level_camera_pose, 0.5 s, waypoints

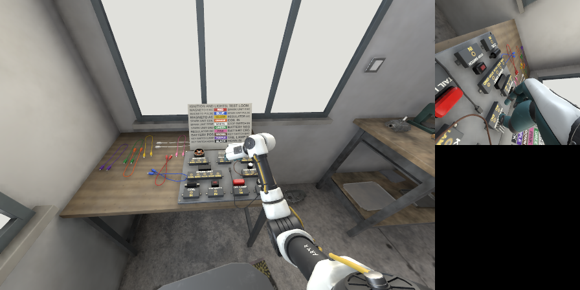R 81 540 525, -3 86 50, -100 1 -8, 11, tips 15 29 124, 15 65 125, 6 44 74, -10 40 66, -21 39 60. Base. Camera 666, 1 64 76, 100 -2 0
R520635381497586550400501492011t500500500i500500500m500500500r500500500l500500500 B500500500

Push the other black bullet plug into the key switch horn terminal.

R518655384497587550400501493012t500499500i499501500l501500500
